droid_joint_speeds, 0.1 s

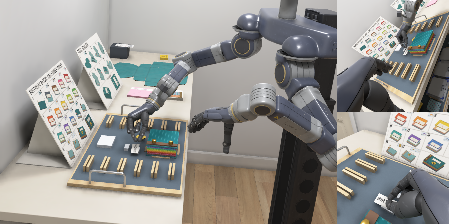R joints 40 63 -99 97 31 -46 91, 534 -17 64, 5 54 -84, 99 -10 0, 0, tips 15 40 124, 16 54 125, 6 44 71, -10 41 63, -21 40 57. L joints 95 59 -63 104 106 -90 -49, 376 324 207, 14 -22 -97, -54 80 -26, 96, tips 15 12 123, 21 -106 124, 4 -106 125, -13 -107 122, -28 -104 102. Torso joints 560. Base. Camera 835 1600 763, -23 -91 -34, -97 22 7

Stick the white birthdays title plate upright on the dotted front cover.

[-0.05, -0.10, 0.01, -0.11, -0.13, 0.00, 0.06, 0.94, 0.000, -0.017, -0.002, 0.000, 0.000, 0.000, 0.000, 0.000, 0.000, 0.000, 0.000, 0.000, 0.000, 0.000, 0.000, 0.00, 0.00, 0.00, 0.00, 0.00, 0.00, 0.00, 0.00, 0.000, 0.000, 0.000, 0.000, 0.000, 0.000, 0.000, 0.000, 0.000, 0.000, 0.000, 0.000, 0.000, 0.000, 0.000, 0.000, 0.000, 0.000, 0.00]
